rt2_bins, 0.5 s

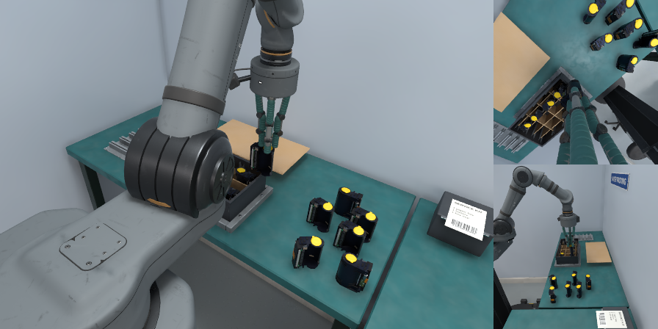R 578 89 198, 1 0 -100, -4 -100 0, 21. Base. Camera -7 -240 613, 68 45 -58, 57 -82 4

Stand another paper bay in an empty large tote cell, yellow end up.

0 80 204 126 129 127 133 220 128 128 128
